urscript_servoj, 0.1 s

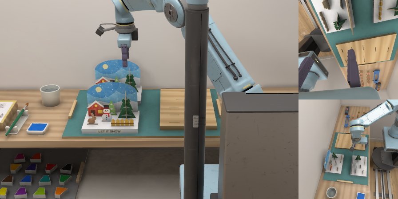R joints -50 37 -16 69 -17 90 98, 502 393 254, 0 0 -100, 100 0 0, 72. Torso joints 495. Camera -1138 251 846, 91 4 -42, 3 -100 -2
servoj([-0.8767, 0.6388, -0.2718, 1.2058, -0.3023, 1.5732, 1.7191])
rq_move(1)
set_torso([0.495])

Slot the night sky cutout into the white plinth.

servoj([-0.8738, 0.6152, -0.2753, 1.2327, -0.3072, 1.5733, 1.7114])
